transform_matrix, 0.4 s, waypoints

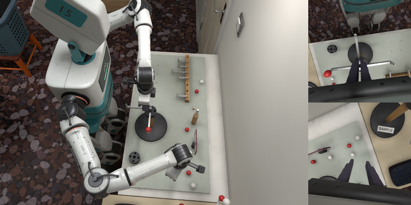R 492 -387 157, 0 0 -100, -51 -86 0, 44. L 330 -105 233, -4 0 -100, 1 100 0, 7. Base. Camera 414 -648 1235, -4 50 -87, 100 6 0
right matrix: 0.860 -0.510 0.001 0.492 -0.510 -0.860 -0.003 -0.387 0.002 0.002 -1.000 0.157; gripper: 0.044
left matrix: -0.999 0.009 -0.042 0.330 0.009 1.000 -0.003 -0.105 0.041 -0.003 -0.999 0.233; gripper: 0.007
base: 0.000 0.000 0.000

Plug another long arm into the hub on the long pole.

left matrix: -0.999 0.009 -0.042 0.330 0.009 1.000 -0.002 -0.105 0.042 -0.003 -0.999 0.216; gripper: 0.000
